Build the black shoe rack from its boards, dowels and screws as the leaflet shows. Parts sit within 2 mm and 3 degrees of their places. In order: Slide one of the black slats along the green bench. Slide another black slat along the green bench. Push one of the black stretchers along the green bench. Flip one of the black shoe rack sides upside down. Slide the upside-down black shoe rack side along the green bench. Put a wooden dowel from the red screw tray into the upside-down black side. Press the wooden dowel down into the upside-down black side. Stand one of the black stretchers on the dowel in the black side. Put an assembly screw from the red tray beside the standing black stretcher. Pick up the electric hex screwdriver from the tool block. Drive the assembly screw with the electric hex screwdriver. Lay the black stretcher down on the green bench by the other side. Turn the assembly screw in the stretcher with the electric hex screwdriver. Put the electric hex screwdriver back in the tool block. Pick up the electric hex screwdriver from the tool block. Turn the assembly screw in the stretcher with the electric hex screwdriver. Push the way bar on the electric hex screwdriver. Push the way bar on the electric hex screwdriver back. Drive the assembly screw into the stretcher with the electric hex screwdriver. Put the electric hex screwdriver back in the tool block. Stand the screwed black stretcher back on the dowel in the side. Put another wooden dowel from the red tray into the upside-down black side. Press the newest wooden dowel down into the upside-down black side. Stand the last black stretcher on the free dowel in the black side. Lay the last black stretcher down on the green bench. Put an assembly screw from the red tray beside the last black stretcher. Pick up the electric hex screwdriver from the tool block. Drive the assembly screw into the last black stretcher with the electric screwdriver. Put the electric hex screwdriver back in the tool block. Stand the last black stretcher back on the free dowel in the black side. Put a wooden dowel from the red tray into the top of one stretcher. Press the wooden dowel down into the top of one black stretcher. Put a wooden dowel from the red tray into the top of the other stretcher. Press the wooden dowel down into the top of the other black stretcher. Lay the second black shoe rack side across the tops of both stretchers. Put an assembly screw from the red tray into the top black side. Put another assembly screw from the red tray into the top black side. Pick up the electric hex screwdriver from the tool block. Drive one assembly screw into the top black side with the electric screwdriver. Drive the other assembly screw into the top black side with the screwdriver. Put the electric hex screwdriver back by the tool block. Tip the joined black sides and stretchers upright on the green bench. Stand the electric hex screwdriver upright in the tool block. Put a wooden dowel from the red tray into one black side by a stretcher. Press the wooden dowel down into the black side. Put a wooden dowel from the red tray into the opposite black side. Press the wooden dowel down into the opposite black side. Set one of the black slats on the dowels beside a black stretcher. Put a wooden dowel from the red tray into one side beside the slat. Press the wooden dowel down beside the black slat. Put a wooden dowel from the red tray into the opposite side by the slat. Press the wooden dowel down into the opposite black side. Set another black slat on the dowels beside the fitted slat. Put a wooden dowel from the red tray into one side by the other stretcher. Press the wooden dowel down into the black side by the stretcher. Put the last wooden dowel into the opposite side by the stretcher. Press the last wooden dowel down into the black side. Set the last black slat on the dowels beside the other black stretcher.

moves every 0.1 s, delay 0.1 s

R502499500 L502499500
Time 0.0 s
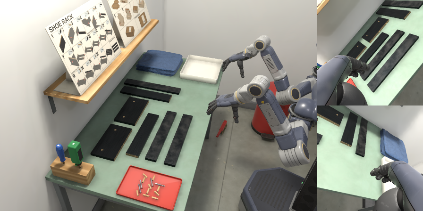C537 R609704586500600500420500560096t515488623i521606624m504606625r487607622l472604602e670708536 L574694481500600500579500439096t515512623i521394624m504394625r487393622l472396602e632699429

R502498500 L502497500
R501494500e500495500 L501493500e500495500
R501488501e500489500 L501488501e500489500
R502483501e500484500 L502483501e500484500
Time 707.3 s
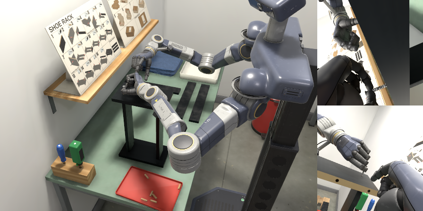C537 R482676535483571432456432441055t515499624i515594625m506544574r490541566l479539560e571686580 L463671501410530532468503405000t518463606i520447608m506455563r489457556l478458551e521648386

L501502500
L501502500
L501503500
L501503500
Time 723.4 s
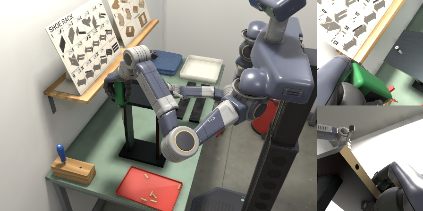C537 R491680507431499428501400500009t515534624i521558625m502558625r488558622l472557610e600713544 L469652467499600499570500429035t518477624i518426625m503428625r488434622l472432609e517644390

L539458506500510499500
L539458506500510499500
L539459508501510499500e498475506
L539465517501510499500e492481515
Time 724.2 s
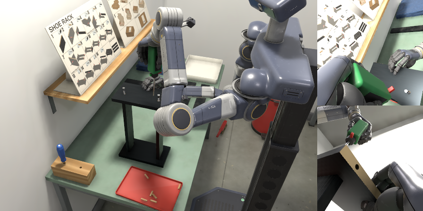C537 R491680507431499428501400499009t515534624i521558625m502558625r488558622l472557610e599714544 L500627480500600499547499412035t516477624i518426625m503427625r487434622l472432609e512628399

L509504518501503500500
L504502509
hold
L501498500
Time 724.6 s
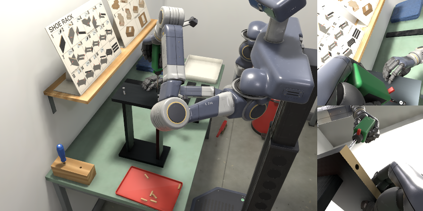C537 R491680507431499428501400500009t515534624i521558625m502558625r488558622l472557610e599714544 L502630487500600500544500410035t514476624i518426625m504426625r487434622l472432609e510627404

hold
Ri499474487m503485493r500493497l502495498
hold
Lt502454478
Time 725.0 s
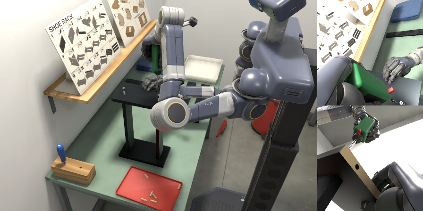C537 R491680507431499428501400500009t515534624i520558625m505558625r487558622l472557609e600714544 L502629487500600500544500410035t514476624i518426625m504426625r487434622l472432609e510627404

Rt506546471m499487494
hold
hold
L502500500
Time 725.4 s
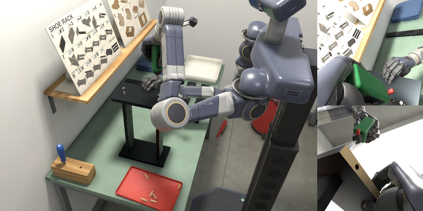C537 R491680507431500428501400499009t515534624i520558625m505558625r487558622l472557609e599714544 L502629487500600500544500410035t511476624i518427625m504426625r487433622l472432609e510627404

Rm500486493 L503501500501500499500t507454478i502532489m501520493
L504503499501500498500
L504504499501500497500
L503503500
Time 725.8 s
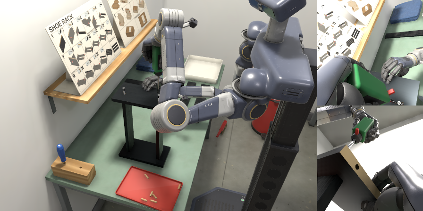C537 R491680507431499428501400499009t515534624i520558625m504558625r487558622l472557609e599714544 L503631487502600501544500410035t511477624i520427625m504426625r487434622l472432609e510629403

L502502500
hold
L501499501
hold
Lt508454478i500531489
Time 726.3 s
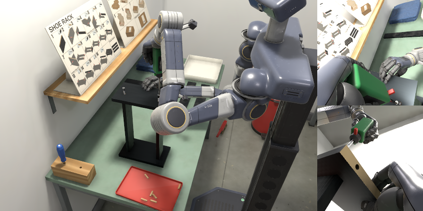C537 R491680507431499428501400499009t515534624i520558625m504558625r487558622l471557609e599714544 L503632487504600502544500410035t511477624i520427625m504425625r487434622l472432609e510630403

hold
L501499501
L501500501
L500500501t509454478i498530489
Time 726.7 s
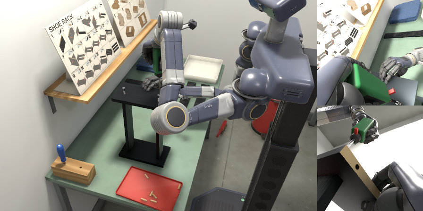C537 R491680507431499428501400499009t515534624i520558625m504558625r487558622l471557609e599714544 L503632487503600502544500410035t511477624i522427626m505425625r487434622l472432609e510630403

hold
L501499501
hold
hold
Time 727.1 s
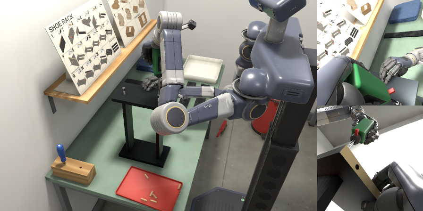C537 R491680507431499428501400499009t515534624i520558625m504558625r487558622l471557609e599714544 L503633487503600502544500410035t513477624i520427625m504426625r487434622l472432609e510631403

hold
L501499501
L500500500
hold
L501500500
L502502501
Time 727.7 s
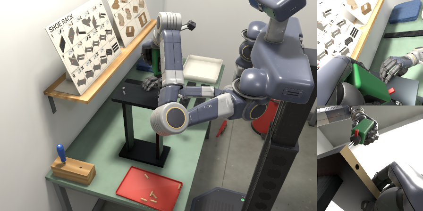C537 R491680507431499428501400499009t515534624i520558625m504558625r487558622l471557609e599714544 L502633487503600502544500410035t513477624i520427625m504426625r487434622l472432609e510631403

L502503501
L501503500
L501503500
L502503500500500500500
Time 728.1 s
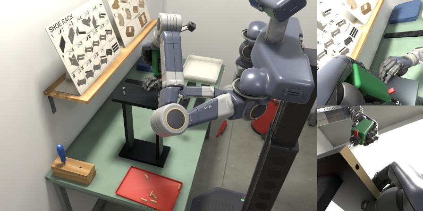C537 R491680507431500428501400499009t515534624i520558625m504558625r487558622l471557609e599714544 L503634487503600502544500410035t513477624i520427625m504426625r487434622l472432609e510632403

L502504500t508454477i500531489
L501504500
hold
L501504500
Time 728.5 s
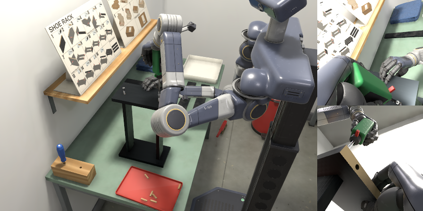C537 R491680507431499428501400499009t515534624i520558625m504558625r487558622l471557609e599714544 L503634487503600503545501411035t519477624i519427625m504428625r487434622l472432609e510632402

Rm501485492l504495498 L502505501t501453477i501532489m501517494
hold
L502505500
Rl503497499
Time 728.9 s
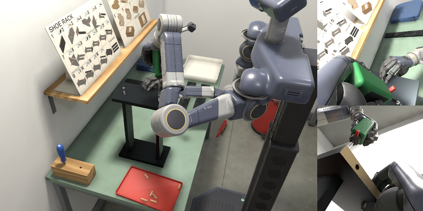C537 R491680507431499428501400499009t514534624i520558625m503558625r487558621l472557609e599714544 L502634487503600502545501411035t519477624i522427626m504428625r487434622l472432609e510632402

L502505501
L502506501t499453477i498531489
hold
hold
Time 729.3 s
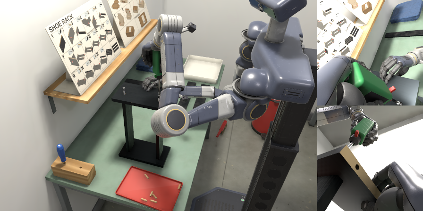C537 R491680507431500428501400499009t514534624i520558625m503558625r487558621l472557609e599714544 L502635487503600502545501411035t518477624i523427626m504428625r487434622l472432609e510633402

hold
L502503501
L502501501
hold
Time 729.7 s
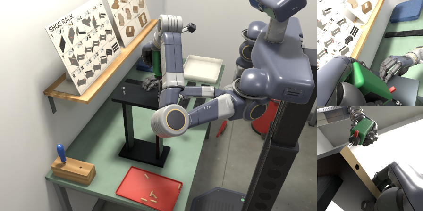C537 R491680507431499428501400499009t514534624i520558625m503558625r487558621l472557609e599714544 L502635487503600502545500411035t518477624i524427626m505428625r487434622l472432609e510633402

Rt506546472l502497499
hold
hold
hold
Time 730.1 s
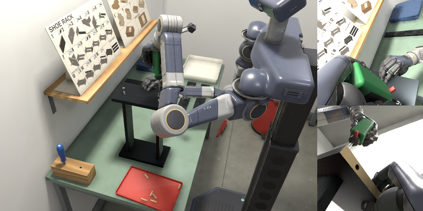C537 R491680507431500428501400499009t514534624i520558625m503558625r487558621l472557609e599714544 L503635487503600502545500411035t518477624i524427626m505427625r487434622l472432609e510633402

hold
hold
Lt499453477
hold
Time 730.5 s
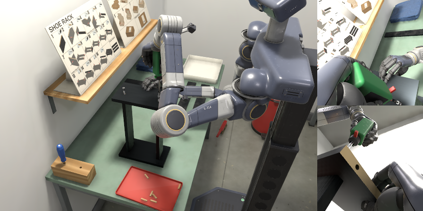C537 R491680507431499428501400500009t514534624i520558625m503558625r487558621l472557609e599714544 L503635487503600502545500411035t518477624i524427626m505427625r487434622l472432609e510633402

hold
Rl501496499
hold
hold
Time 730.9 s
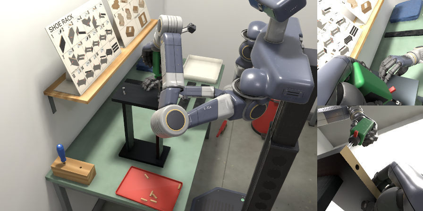C537 R491680507431499428501400500009t514534624i520558625m503558625r487558621l471557609e599714544 L503635487503600502545500411035t517477624i524427626m505427625r487434622l472432609e510633402

L502500500
Rm502484492l502495499 L501503500
L501505501
L501506501
